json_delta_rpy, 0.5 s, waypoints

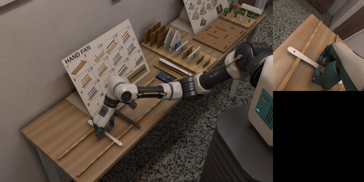R 523 -352 798, -1 0 -100, 86 50 -1, 9, tips 17 29 106, 18 64 108, 6 43 74, -10 40 66, -21 39 59. Base. Camera 659 438 1866, -23 -66 -72, -94 33 0

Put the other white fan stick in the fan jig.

{"arm": {"position": {"x": -0.5, "y": 0.9, "z": -10.0}, "rotation": {"roll": 0.0, "pitch": 0.0, "yaw": 0.1}, "thumb": {"thumb_x": 0.0, "thumb_y": 0.1, "thumb_z": 0.0}, "index": {"index_x": -0.6, "index_y": -0.2, "index_z": 0.0}, "middle": {"middle_x": -0.1, "middle_y": 0.1, "middle_z": 0.2}, "ring": {"ring_x": -0.1, "ring_y": 0.1, "ring_z": 0.2}, "little": {"little_x": 0.4, "little_y": 0.0, "little_z": -0.3}}}
